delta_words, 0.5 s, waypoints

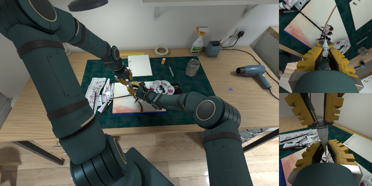R -46 644 539, -74 18 64, 59 -28 76, 9. L -69 580 535, 31 95 11, 64 -29 71, 11. Camera 762, 0 79 61, 100 0 0

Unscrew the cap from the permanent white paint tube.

R left 1 up 1 tipaway 0 close 1 L right 1 down 1 tipnear 14 ccw 44 tipright 5 close 6
